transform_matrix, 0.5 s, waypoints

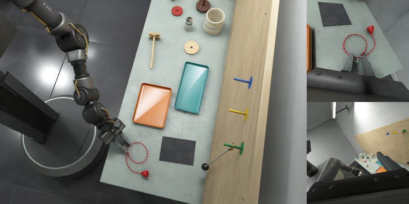R 330 -239 1507, 30 95 -7, 91 -31 -29, 110. L 533 9 783, 70 -28 -66, -31 -95 7, 26. Camera 760 -143 2000, -15 30 -94, 93 37 -3
right matrix: 0.296 0.905 0.305 0.330 -0.025 -0.312 0.950 -0.239 0.955 -0.289 -0.070 1.507; gripper: 0.110
left matrix: 0.649 -0.308 0.696 0.533 -0.154 -0.949 -0.276 0.009 0.745 0.072 -0.663 0.783; gripper: 0.026

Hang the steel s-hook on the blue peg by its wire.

right matrix: 0.296 0.905 0.306 0.330 -0.026 -0.313 0.949 -0.239 0.955 -0.289 -0.070 1.507
left matrix: 0.649 -0.306 0.696 0.533 -0.154 -0.949 -0.274 0.008 0.745 0.071 -0.664 0.775
